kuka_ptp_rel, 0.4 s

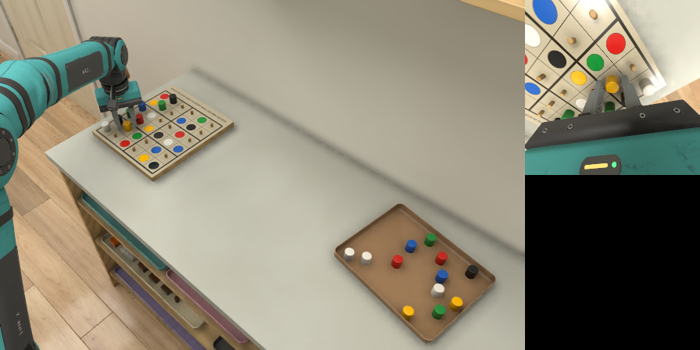R joints -58 21 92 0 67 -26, 469 663 41, 0 0 -100, -99 10 0, 30. Camera 364 -394 886, 31 61 -73, 89 -45 0

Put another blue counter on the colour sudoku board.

PTP_REL {A1 1.16, A2 -1.46, A3 -1.13, A4 0.00, A5 2.57, A6 -1.16}
